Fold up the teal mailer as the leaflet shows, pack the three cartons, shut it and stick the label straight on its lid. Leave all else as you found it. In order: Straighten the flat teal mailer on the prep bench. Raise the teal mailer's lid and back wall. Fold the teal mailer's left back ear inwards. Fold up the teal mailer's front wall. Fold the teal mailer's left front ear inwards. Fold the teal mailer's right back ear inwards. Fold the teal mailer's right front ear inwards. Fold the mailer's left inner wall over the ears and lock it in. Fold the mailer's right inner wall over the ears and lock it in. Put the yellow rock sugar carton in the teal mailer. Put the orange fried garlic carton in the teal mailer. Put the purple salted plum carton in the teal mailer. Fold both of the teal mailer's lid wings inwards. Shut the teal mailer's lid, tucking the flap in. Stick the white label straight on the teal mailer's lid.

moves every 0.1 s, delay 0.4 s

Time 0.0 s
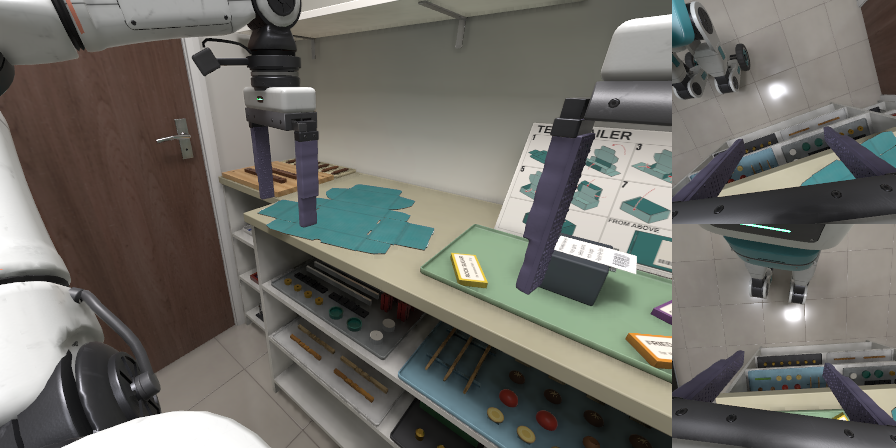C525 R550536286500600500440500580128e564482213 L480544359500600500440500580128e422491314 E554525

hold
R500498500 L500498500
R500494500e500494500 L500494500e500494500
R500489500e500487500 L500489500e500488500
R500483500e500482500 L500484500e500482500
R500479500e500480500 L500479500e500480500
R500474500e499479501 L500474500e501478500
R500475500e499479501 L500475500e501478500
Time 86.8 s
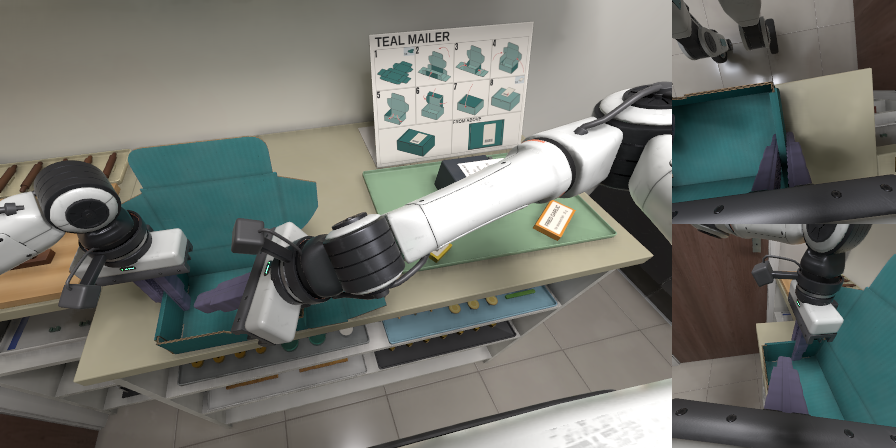C550 R460598297425566509510498599000e580536315 L432622306500600500402500480009e381561251 E488550

R539507528500487459540e461486503
R536504523499487462524e454484501
R525501516500491472500
R515501510501495484500
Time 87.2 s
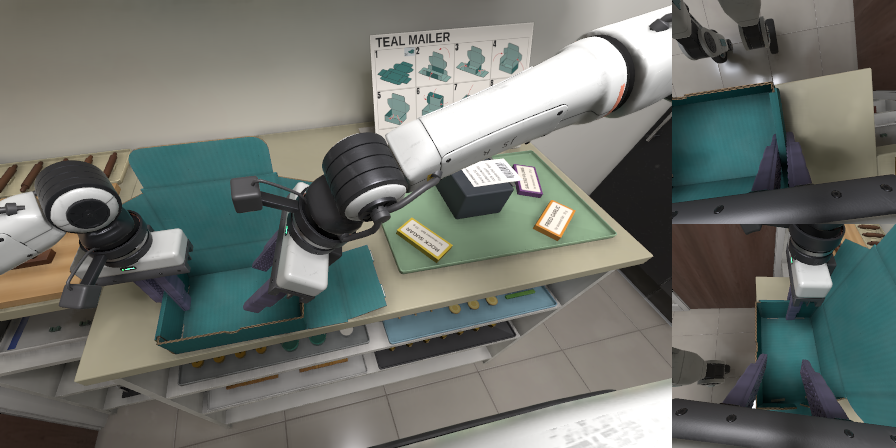C550 R474600307458591503497495600076e574518314 L432622306500600500402500480009e381561251 E488550

hold
hold
R500500501
R500500501500500500500
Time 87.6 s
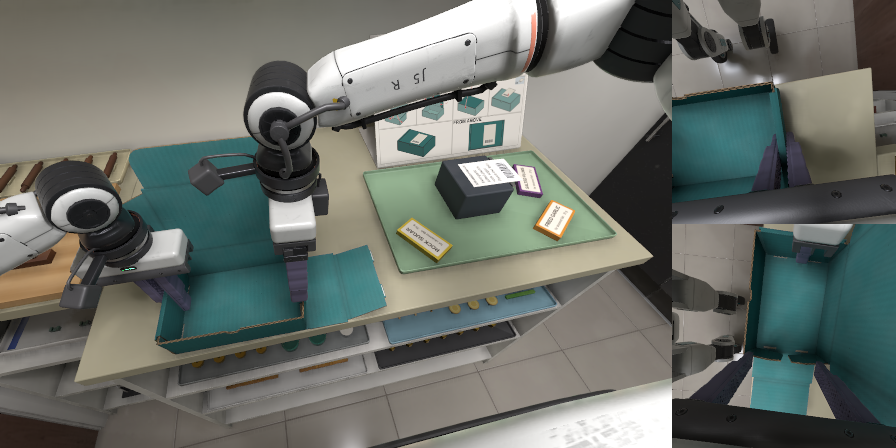C550 R486601314499600500481500598100e559513314 L433622306500600501402500480009e382561251 E488550

R500502500
R499506500
R499512501
R500518501500500500460
R501518501500500500460
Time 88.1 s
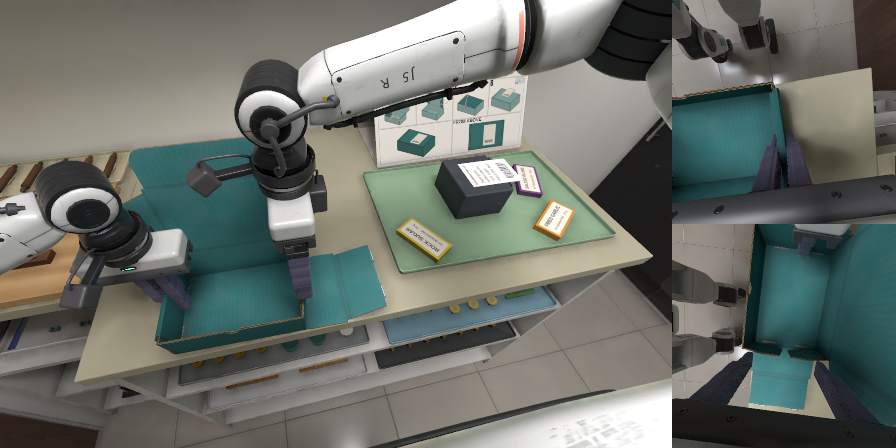C550 R486601315500600500480500598100e559513314 L432622306500600501402500480009e381561251 E488550

R500512501500500500460
R499507500
R500506500500500500469
R501507500
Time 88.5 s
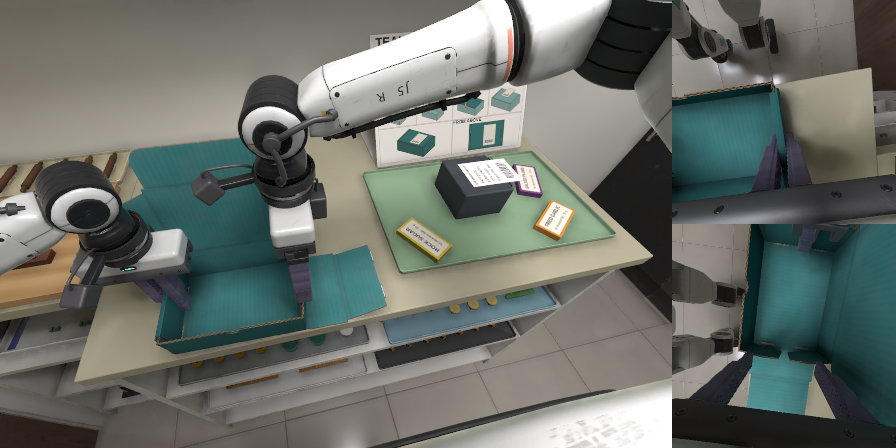C550 R486607315500600500480500598100e558517315 L433622306500600501402500480009e382561251 E488550

R501509499
R501510498
R501512498
R501514498
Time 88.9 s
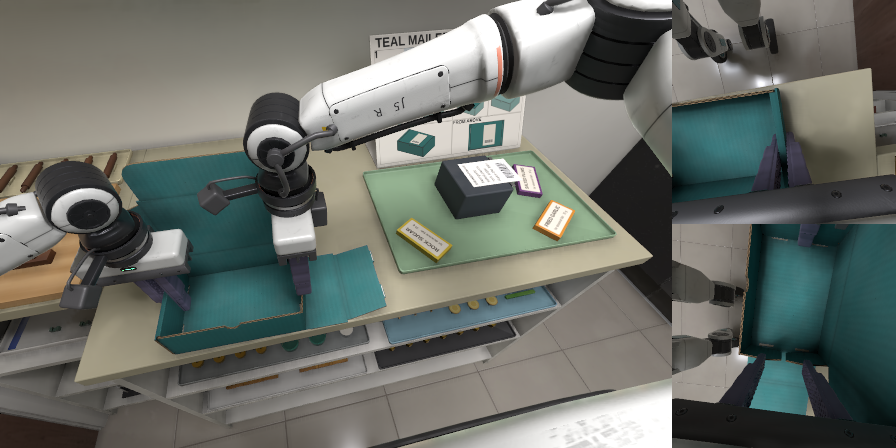C550 R486609316499600500480500598054e557518315 L432623306500600501402500480009e381561251 E488550

R501515498
hold
hold
R502509498498499499460
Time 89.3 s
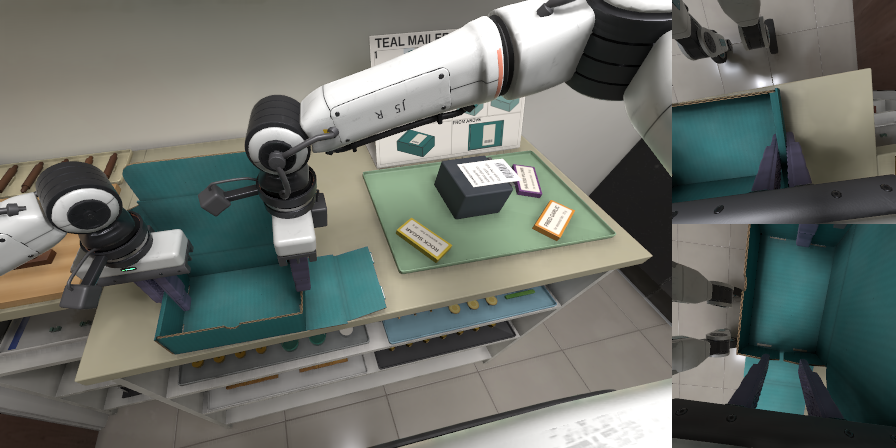C550 R486609316499600501481498598047e557518316 L432623306500600501402500480009e381562252 E488550

R501502498498500499460
R500489496498500500460
R497477494499501504500
R484478487500506517474
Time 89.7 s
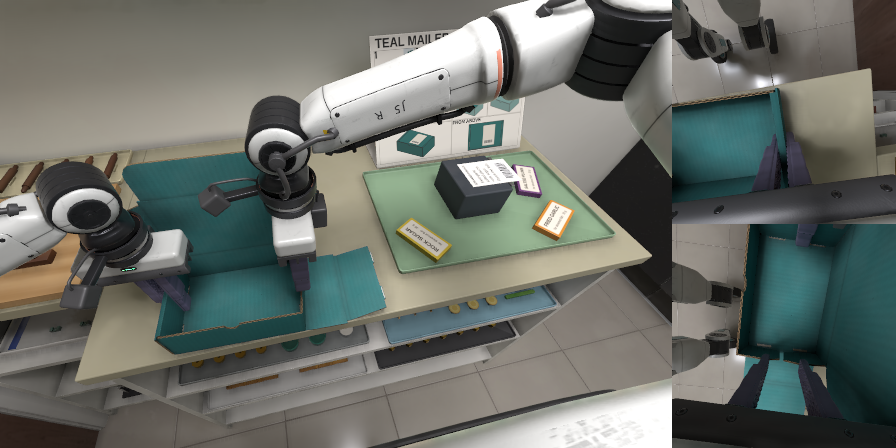C550 R486609316499600501481498598047e557518316 L432623306500600501402500480009e381561251 E488550

R472487479500510529500
R470493478500510532500e538509498
R471495480499510530500e531510498
R473497481499509528500e523517499
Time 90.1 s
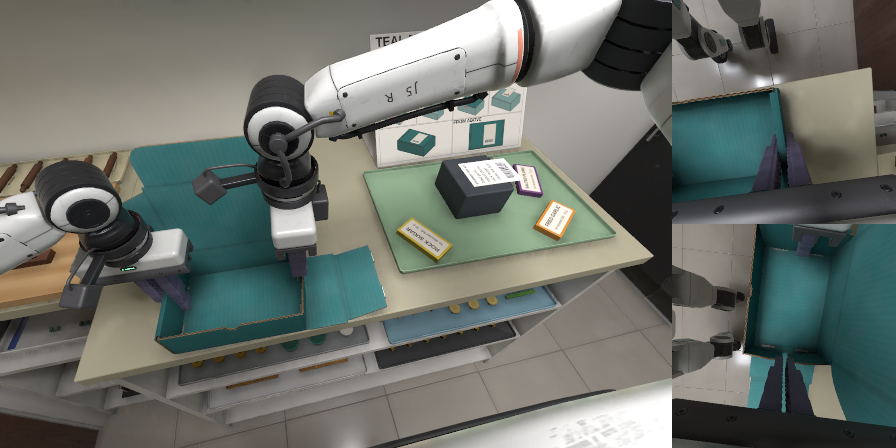C550 R483602312488599500485498599005e564515315 L433622306500600501402500480009e382561251 E488550

R470497480499508528500e520542502
R464496479499508528500e513564502 Le499499499
R458495483499506525500e499568500
R451497489500502518500e479551501
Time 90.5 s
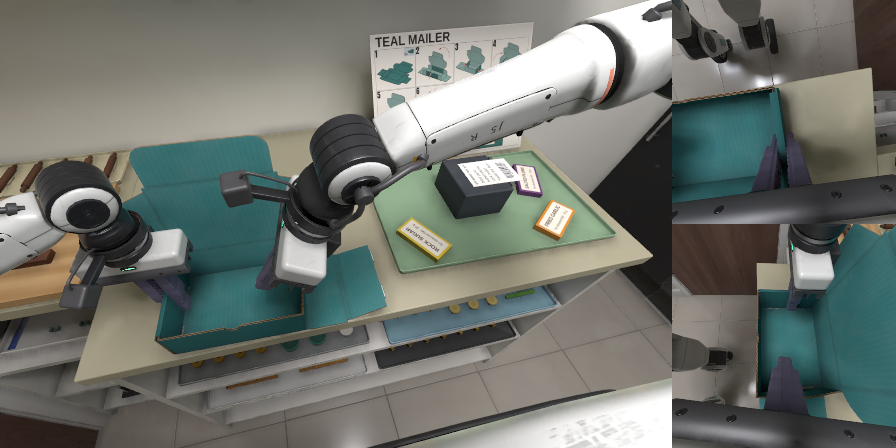C550 R470600303446584505502495600000e577520314 L433623306500600501402500480009e382561251 E488550

R447501493500499510500e462530503
R448505495500497504500e455515503
R458510498500497501500e461508501
R475514499
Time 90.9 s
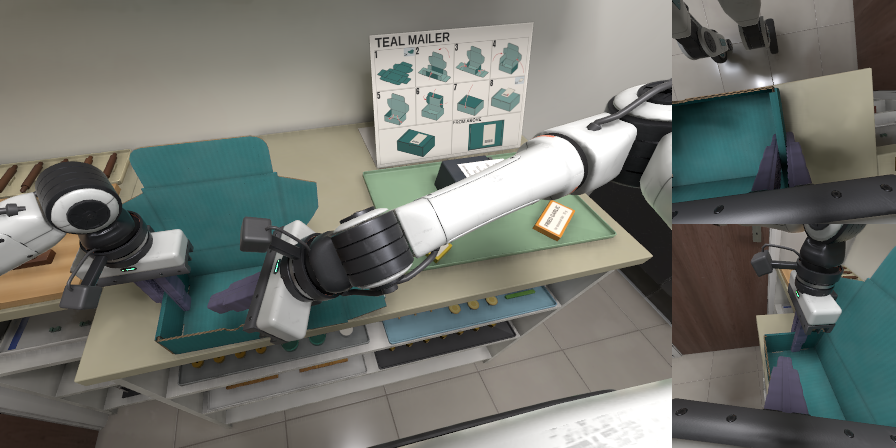C550 R452598295421560508510500599000e575545315 L432622306500600501402500480009e381561251 E488550

R489514500
R497508501501500500500
hold
hold
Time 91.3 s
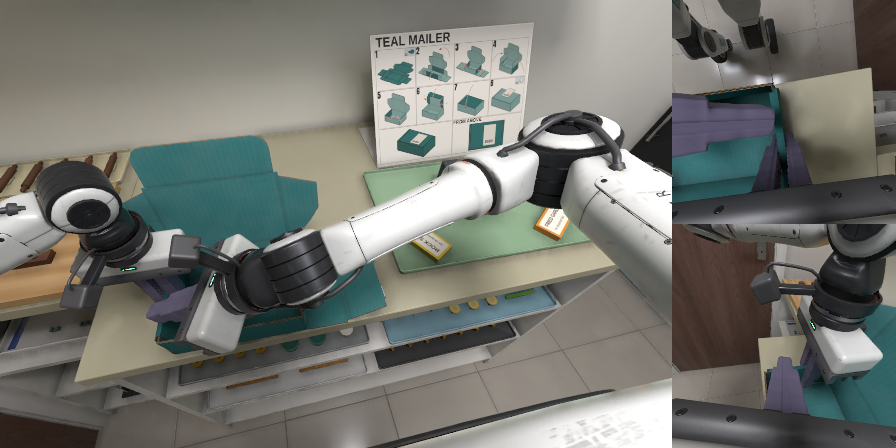C550 R435602293418558505507501600000e559551315 L433623306500600501402500480009e382561251 E488550

hold
hold
R500504500
R500509500
R502515501
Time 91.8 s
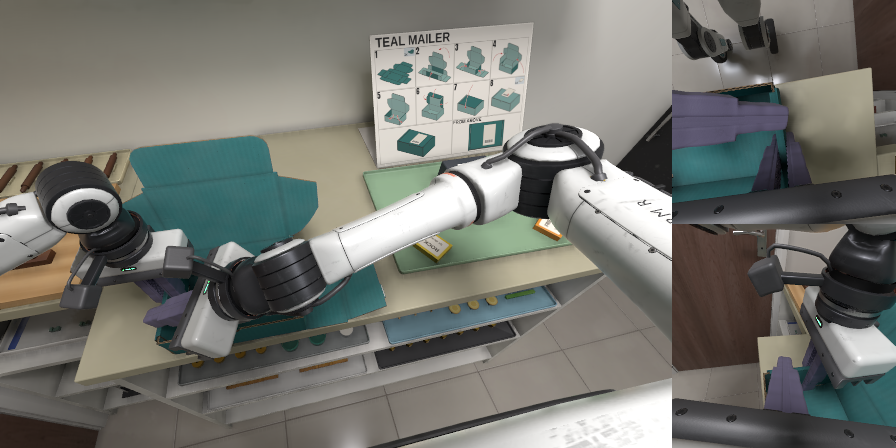C550 R434604293418557505507500600000e559553315 L432623306500600501402500480009e381561251 E488550

R505521503
R507527504
R508533504e502510497
R509535505e500507498
R511536506e500505499
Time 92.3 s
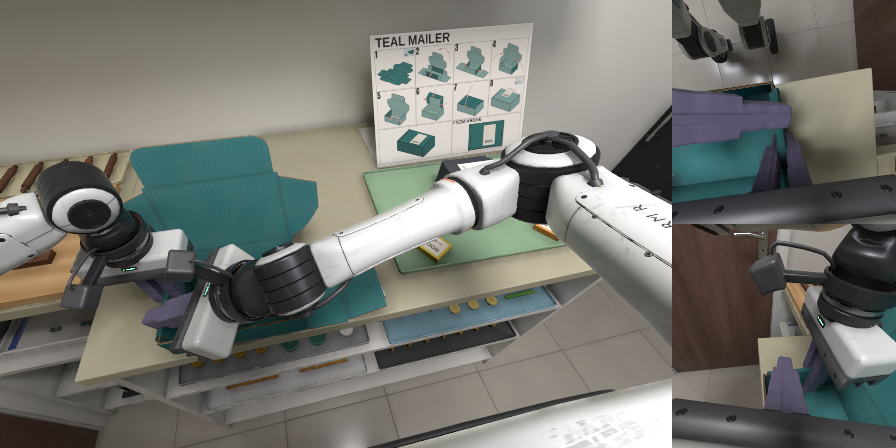C550 R433605293416555505506499600000e560556314 L432623306500600501402500480009e381561251 E488550

Re498504499
hold
hold
R509532505
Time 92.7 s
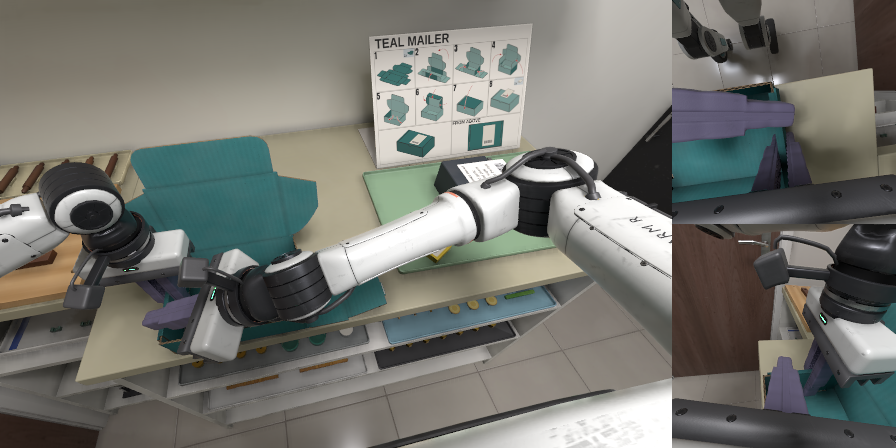C550 R432606293414550504504499600000e561560314 L433623307500600501402500480009e381562252 E488550

R508527504
R505517503e488487504 L499502499
R502505501e488480506 L499503498
R505492501e494477506 L499503498499497500500
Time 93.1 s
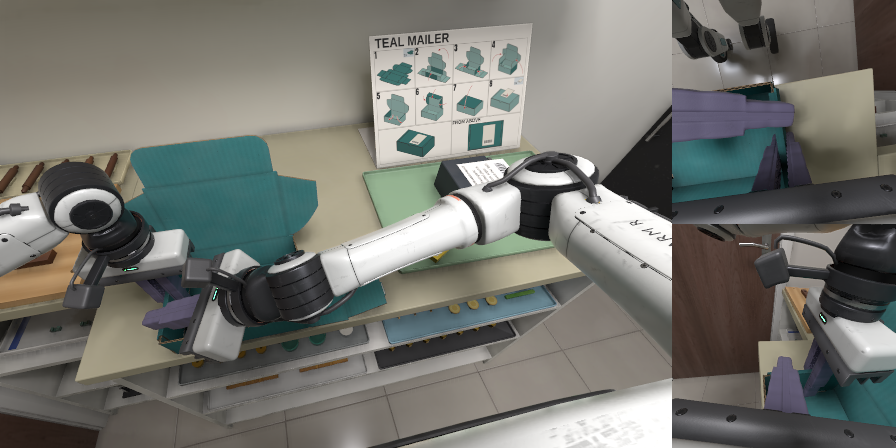C550 R433606293413550504504499600000e561560314 L433623307500600501402500480009e381561252 E488550

R508481500499501497500e502476506 L498503499499493500500
R509483502499500500500e510485504 L499502499500488499500
R509494505499500502500e513498500 L499502499500483500500
R509499508498500503500 L500502500500479500500
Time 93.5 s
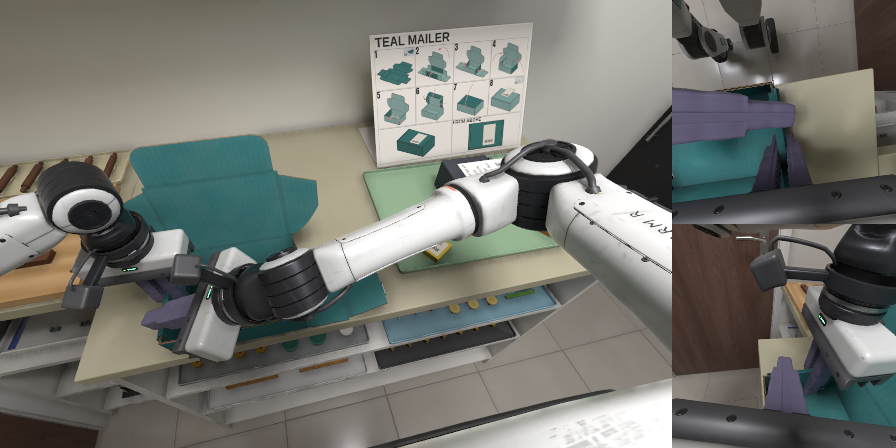C550 R433605292417556505506500600000e559554315 L433623306500600501402500479009e382561251 E488550

R509501508498500503500 L500502501500476500500
R509502508498500503500 L500502500500474500500
R508502508498500503500 L500502500500474500500
R506504507499500503500 L500503500500479500500
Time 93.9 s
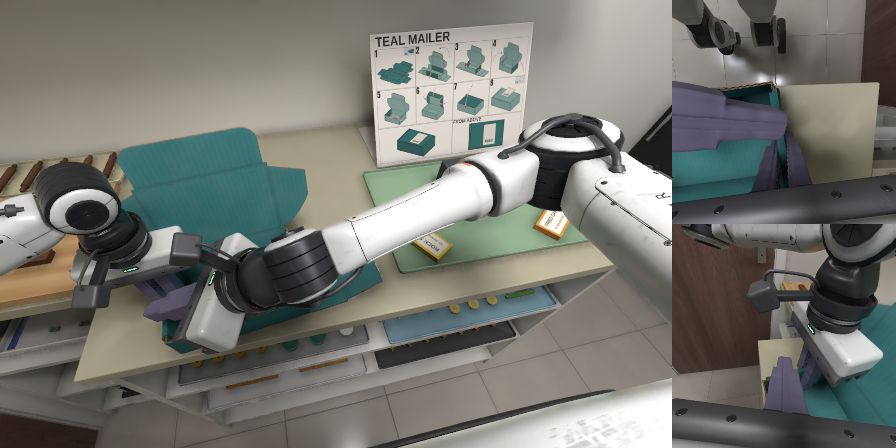C550 R437600294416555505507501600000e565551315 L433623306500600500409500459009e382562251 E488550

R503507505499500502500 L499505500500485500500
R501509502499500501500e505515495 L500506500500491500500
R499508500e502516495 L500506500
R499505501e500509497
